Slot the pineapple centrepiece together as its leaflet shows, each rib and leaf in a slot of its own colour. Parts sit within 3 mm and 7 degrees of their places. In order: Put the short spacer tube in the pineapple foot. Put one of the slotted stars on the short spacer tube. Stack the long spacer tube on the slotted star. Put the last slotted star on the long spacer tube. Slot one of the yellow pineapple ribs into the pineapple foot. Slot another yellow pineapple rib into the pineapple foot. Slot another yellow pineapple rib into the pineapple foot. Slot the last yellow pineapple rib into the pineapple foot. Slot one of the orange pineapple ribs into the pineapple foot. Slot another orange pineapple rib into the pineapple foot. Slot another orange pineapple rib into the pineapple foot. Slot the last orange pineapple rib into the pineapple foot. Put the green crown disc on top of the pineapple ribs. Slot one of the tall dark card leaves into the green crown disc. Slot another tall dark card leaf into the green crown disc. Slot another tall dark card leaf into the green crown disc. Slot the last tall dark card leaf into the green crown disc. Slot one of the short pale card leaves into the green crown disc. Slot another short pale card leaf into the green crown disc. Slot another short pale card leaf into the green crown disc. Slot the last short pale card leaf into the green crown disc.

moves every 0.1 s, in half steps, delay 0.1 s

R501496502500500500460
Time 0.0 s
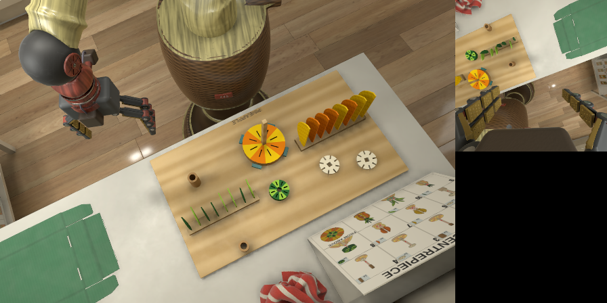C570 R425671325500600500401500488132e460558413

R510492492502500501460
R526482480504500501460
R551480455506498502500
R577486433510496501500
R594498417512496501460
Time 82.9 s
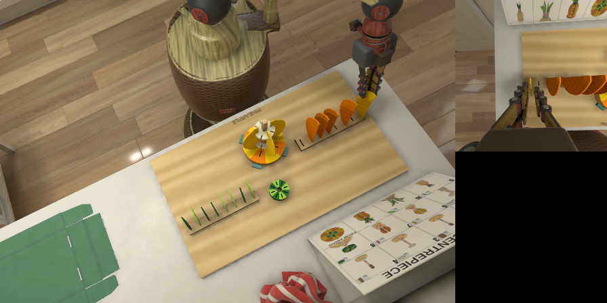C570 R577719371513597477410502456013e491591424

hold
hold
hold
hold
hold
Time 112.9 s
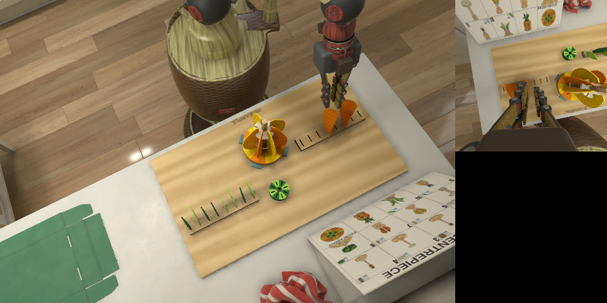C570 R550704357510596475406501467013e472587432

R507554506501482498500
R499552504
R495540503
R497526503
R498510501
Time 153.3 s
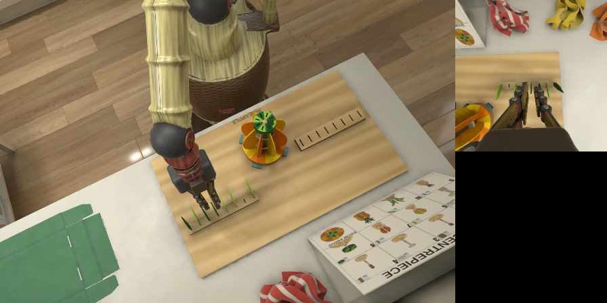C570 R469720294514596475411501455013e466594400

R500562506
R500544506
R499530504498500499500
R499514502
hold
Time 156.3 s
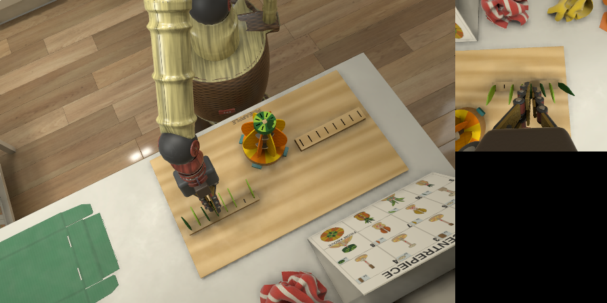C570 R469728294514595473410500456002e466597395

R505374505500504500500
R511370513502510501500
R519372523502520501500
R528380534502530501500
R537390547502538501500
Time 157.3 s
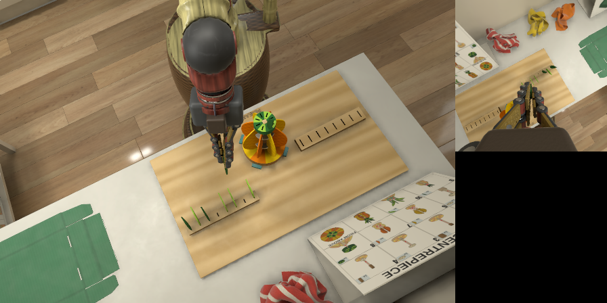C570 R484672312498595470400500506002e469585434

R562462578502566499500
R564472581503566497500
R566480581503568497500
R564490581503568497500
R562498578505564497500
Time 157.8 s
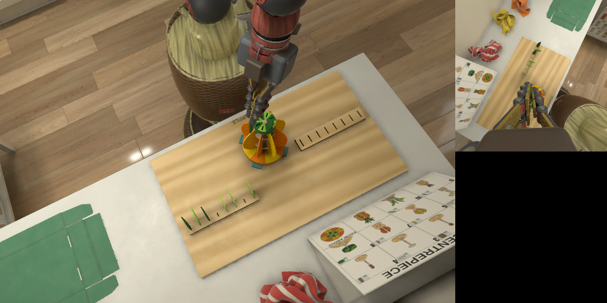C570 R501663333482596477421501562002e466585441

R553512568505554497500
R539530549502542499500
R521550530502526499500
R507566514502512499500
R498564506
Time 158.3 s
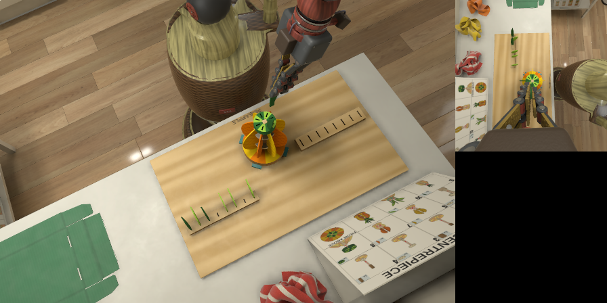C570 R513669348475596487454500589002e467585437

R497544503
R499522504
R499506504
hold
hold
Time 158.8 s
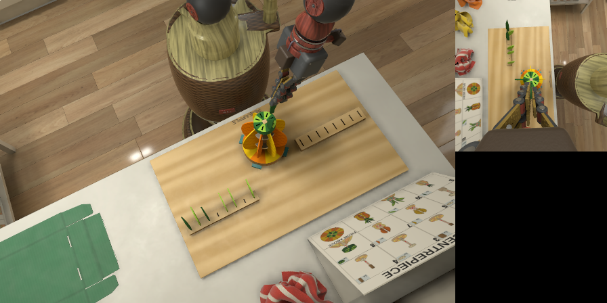C570 R513680348475596488456500590002e468586435

hold
hold
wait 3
R496512501
R496528501
R498532501
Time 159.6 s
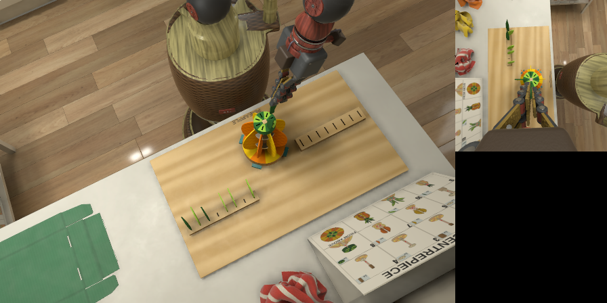C570 R513681348475596488456500590002e468586435

R498526501
R498518501
R497512503
R497514503
R497518503
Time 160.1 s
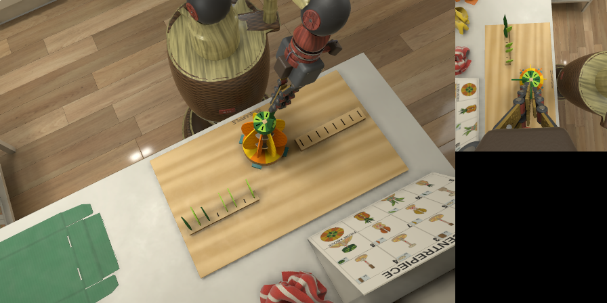C570 R513688348475596488456500590002e470587434

R498516501
R498508501
R498502501
hold
hold
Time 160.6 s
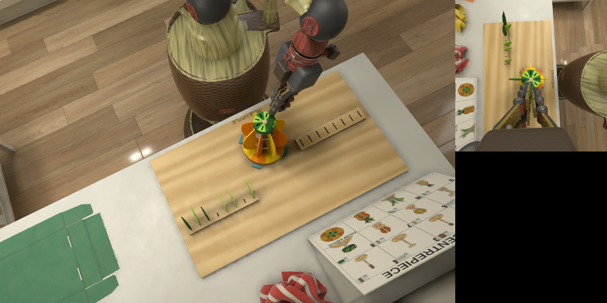C570 R513692348475596488456500590002e470587433

R498498501500500500510
R498498501500500500507
hold
hold
hold
hold
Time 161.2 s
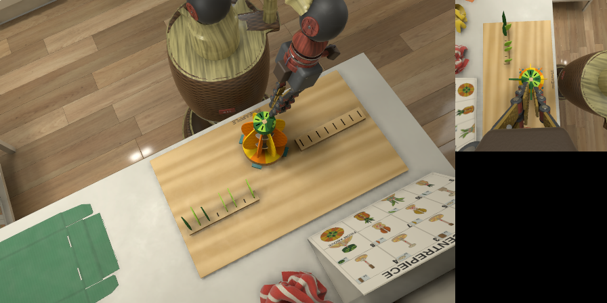C570 R513692348475596488456499590013e470587432

hold
hold
R498472501
R498444501
R499420502
R494416498500498500500
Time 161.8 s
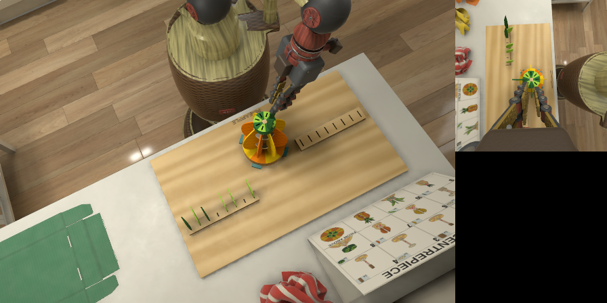C570 R513685348475596488456500590013e469586434

R478436480500484500500
R459464458500466500500
R442486439499450502500
R428496427499440502500
R423504422498436501500
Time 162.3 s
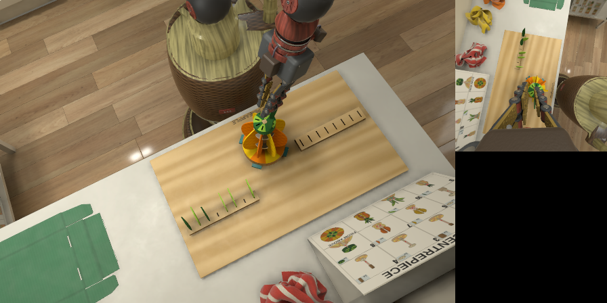C570 R504673338480596482433500574013e467586438

R424510420498436501500
R425516423498436501500
R425524423496436501500
R425532424496436501500
R426540427495438503500
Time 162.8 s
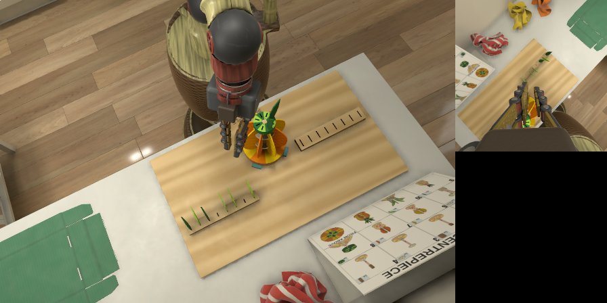C570 R485678316494596473403501524013e469586435

R430550428495440503500
R433560431496442501500
R438574438498448501500
R442588444498454501500
R453606457498462501500
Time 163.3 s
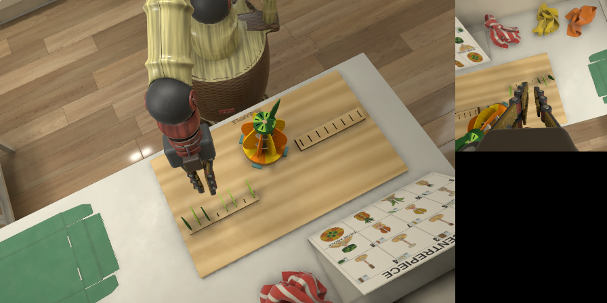C570 R469694297509596473404501472013e468588416

R466618471498470499500
R483618485498484501500
R493608496
R499590504498500501500
R500570506
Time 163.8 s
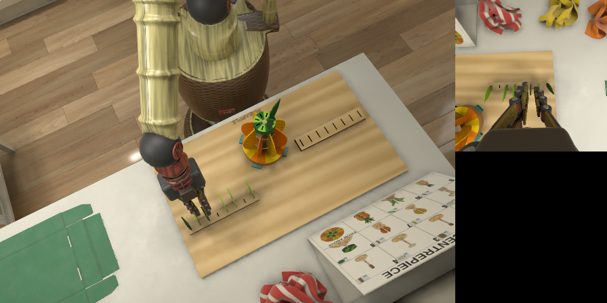C570 R463723291513596474410501456013e464596395

R501548504
R501532504
R499514502
R499504502
hold
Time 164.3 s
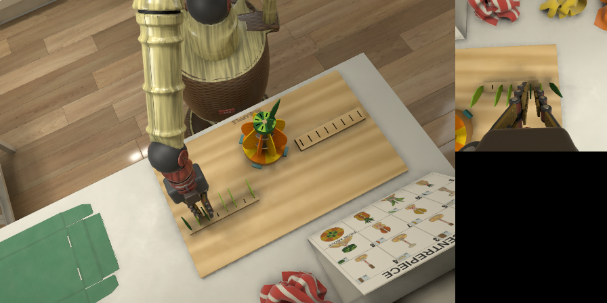C570 R463734291513595473410500456013e463600389

hold
hold
hold
R501498502
hold
hold
hold
R499496502500500500487
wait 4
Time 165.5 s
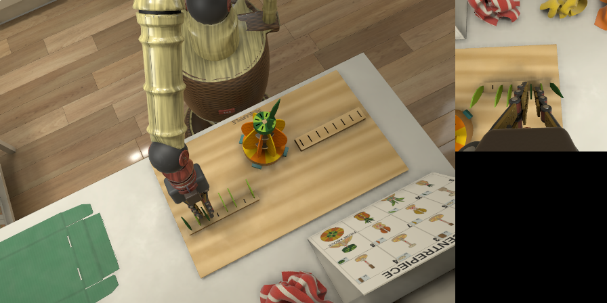C570 R463734291513596473410500456013e463600389

hold
hold
hold
hold
hold
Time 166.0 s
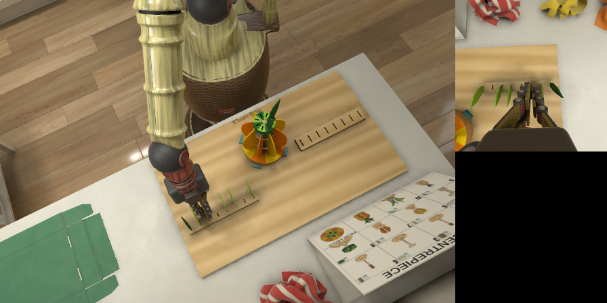C570 R463734291513596473410500456002e463600389

R499488504
R499472504
R499444502
R499416502
R501394504500498500500
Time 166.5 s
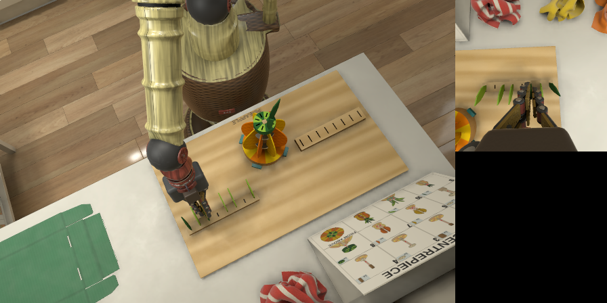C570 R463728291513595473410500456002e464598392

R504380507501494498500
R512378516501484498500
R523384531502470501500
R533398546502458501500
R543414557502448501500
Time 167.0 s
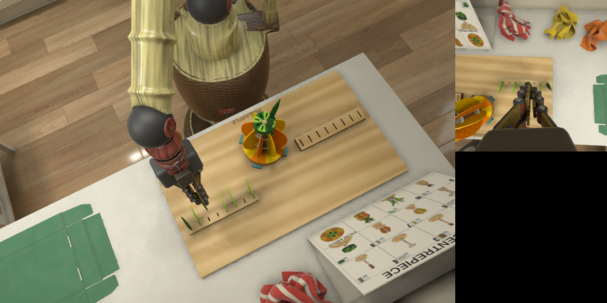C570 R466699295516595475416500446002e466591408

R549430565502440501500
R552442569504434501500
R553452574504432499500
R554462576502430499500
R556472577502428501500
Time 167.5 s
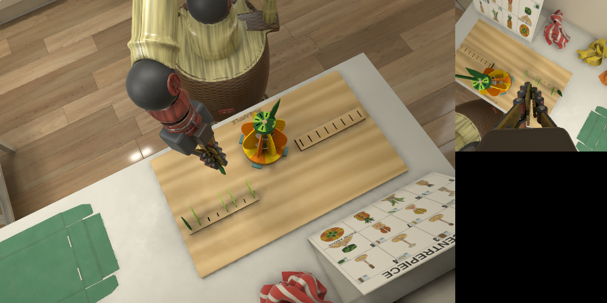C570 R478681312525596487456499410002e468587421

R556478579502428501500
R554486576502430501500
R553492574502432501500
R546498568502438501500
R537504555502450499500
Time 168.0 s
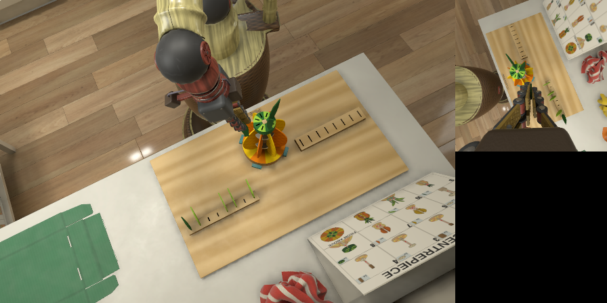C570 R492677332526596504518499402002e469586430

R525508540502464499500
R514514524502478499500
R505512512501490498500
hold
R497498503
